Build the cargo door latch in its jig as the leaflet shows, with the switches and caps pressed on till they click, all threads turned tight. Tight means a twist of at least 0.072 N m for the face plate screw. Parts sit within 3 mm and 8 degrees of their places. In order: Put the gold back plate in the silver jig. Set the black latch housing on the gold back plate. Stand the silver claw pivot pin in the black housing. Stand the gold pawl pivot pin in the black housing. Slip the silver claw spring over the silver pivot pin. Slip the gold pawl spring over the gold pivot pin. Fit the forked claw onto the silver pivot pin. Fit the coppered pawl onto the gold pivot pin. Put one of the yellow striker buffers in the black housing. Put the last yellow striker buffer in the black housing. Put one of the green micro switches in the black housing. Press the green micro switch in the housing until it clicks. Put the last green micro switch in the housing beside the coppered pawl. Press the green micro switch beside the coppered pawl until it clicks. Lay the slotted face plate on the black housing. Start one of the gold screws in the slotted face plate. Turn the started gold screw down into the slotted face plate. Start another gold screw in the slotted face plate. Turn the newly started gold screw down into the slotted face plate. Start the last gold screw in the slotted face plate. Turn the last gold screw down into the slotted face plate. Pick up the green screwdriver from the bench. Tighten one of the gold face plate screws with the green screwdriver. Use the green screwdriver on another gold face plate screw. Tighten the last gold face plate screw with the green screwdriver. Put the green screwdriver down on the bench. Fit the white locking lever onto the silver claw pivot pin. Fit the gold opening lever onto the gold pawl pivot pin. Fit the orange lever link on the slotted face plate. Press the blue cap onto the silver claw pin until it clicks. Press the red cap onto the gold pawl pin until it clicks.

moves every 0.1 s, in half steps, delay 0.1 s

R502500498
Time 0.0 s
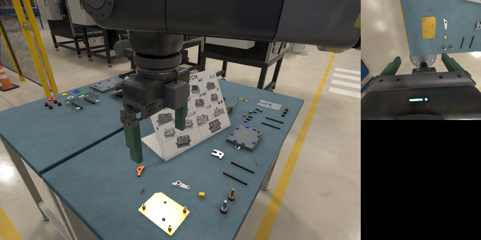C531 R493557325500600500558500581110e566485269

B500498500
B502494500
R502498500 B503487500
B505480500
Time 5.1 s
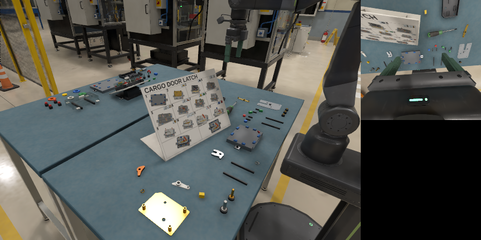C531 R559557482500600500559500580110e631485425

R476522449
R460532425
R452540410
R447544399
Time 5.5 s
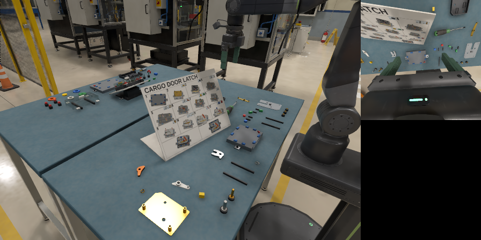C531 R551564467500600500559499580110e630485423

R447544397
R447544397
R445544397
R445546397
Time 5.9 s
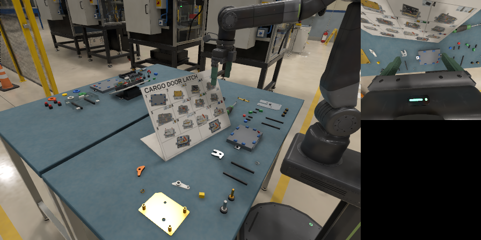C531 R539574444501600501559499580110e623486419

R445546397
R445546397
R445546397
R445544399
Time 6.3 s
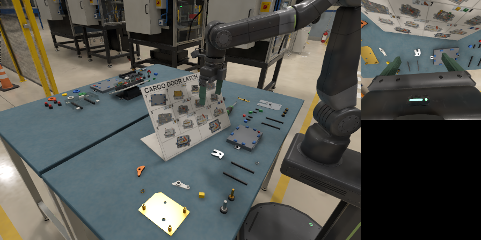C531 R527584421501600501559499580110e612490412

R447544399498498502497
R445544399
R445544397
R445546397
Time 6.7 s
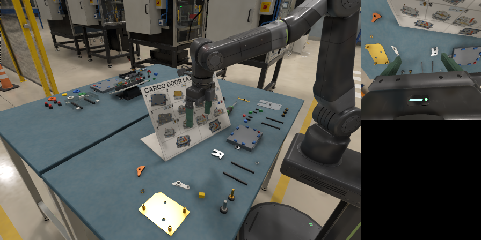C531 R517593401500600500559500581107e602494406

R447546399
R445544399
R445544399
R445546399
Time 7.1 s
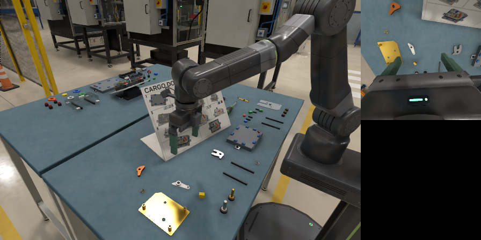C531 R503604376500600500559500581107e586507391

R447546399
R447548401
R450554410
R463566433
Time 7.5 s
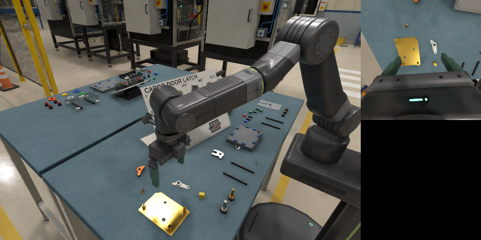C531 R491616354500600500559500581107e574523378

R477572457
R488560481
R496542496
R502520500
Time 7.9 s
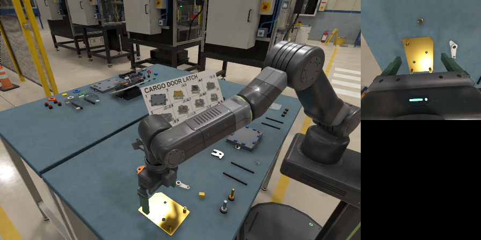C531 R488629348500600500559500581107e569533373

hold
hold
R502498502
hold
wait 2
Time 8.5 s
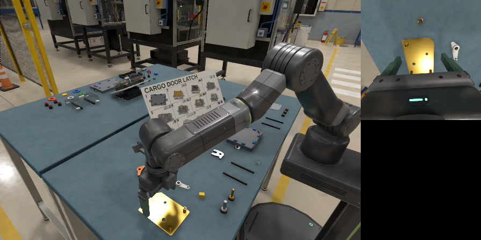C531 R488630348500600500559500581107e569533373

R502496502
hold
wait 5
R514506487
R523514476
